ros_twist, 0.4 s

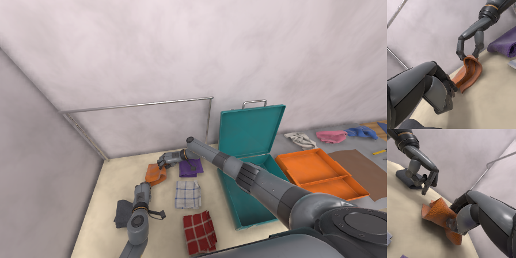R 538 94 52, 2 56 -83, 3 83 56, 7, tips 18 40 121, 25 64 125, 6 63 124, -14 58 121. L 429 178 45, 48 6 -87, -87 -10 -48, 0, tips 23 -44 81, 24 -48 124, 6 -44 75, -13 -40 67. Base. Head -10 45. Camera 130 -14 757, 70 -12 -71, -17 -98 0

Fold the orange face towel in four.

right_twist: {linear: {x: -0.004, y: -0.020, z: -0.030}, angular: {x: -0.17, y: 0.01, z: 0.00}}
right_gripper: {position: 0.000}
right_thumb: {thumb_x: 0.000, thumb_y: 0.000, thumb_z: 0.000}
right_index: {index_x: 0.000, index_y: 0.000, index_z: 0.000}
right_middle: {middle_x: 0.000, middle_y: 0.000, middle_z: 0.000}
right_ring: {ring_x: 0.000, ring_y: 0.000, ring_z: 0.000}
left_twist: {linear: {x: 0.000, y: 0.000, z: 0.000}, angular: {x: 0.00, y: 0.00, z: 0.00}}
left_gripper: {position: 0.000}
left_thumb: {thumb_x: 0.000, thumb_y: 0.000, thumb_z: 0.000}
left_index: {index_x: 0.000, index_y: 0.000, index_z: 0.000}
left_middle: {middle_x: 0.000, middle_y: 0.000, middle_z: 0.000}
left_ring: {ring_x: 0.000, ring_y: 0.000, ring_z: 0.000}
cmd_vel: {linear: {x: 0.000, y: 0.000}, angular: {z: 0.000}}
head: {pan: 0.00, tilt: 0.00}
